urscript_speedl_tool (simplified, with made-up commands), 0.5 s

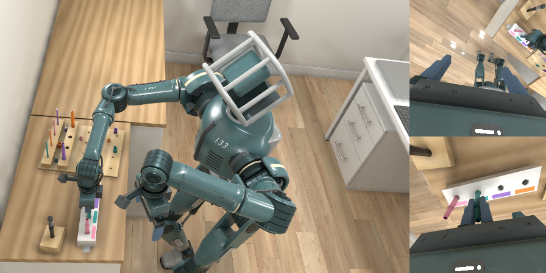R -151 1326 845, 0 100 0, -7 0 100, 12. L 39 978 612, 0 100 0, -42 0 91, 110. Base. Camera 1428, 14 72 68, 98 -19 0

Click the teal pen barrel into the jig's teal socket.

right: speedl(in_tool([-0.001, 0.001, 0.048, 0.00, 0.00, 0.00]), a=5)
right: rq_move(255)
left: speedl(in_tool([0.000, 0.000, 0.000, 0.00, 0.00, 0.00]), a=5)
left: rq_move(0)
set_base([0.000, 0.000, 0.000])
